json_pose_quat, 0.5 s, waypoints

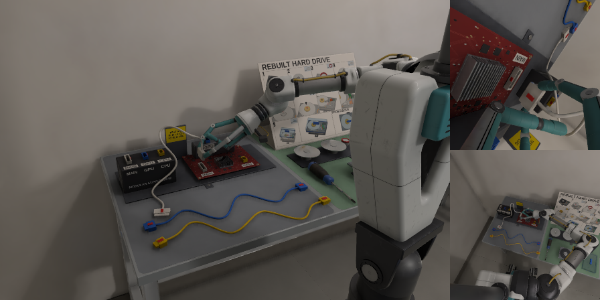R 629 20 66, 14 85 -51, 7 51 86, 62, tips 0 53 154, 25 15 201, -25 14 201. Base. Camera -228 540 607, 73 -50 -47, -57 -82 1
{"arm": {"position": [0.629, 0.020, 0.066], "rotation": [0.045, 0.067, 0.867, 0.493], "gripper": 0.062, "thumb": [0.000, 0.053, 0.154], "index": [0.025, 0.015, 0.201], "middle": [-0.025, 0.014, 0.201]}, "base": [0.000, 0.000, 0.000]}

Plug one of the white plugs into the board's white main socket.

{"arm": {"position": [0.626, 0.021, 0.050], "rotation": [0.044, 0.068, 0.891, 0.448], "gripper": 0.047, "index": [0.007, 0.013, 0.196], "middle": [-0.006, 0.013, 0.196]}}
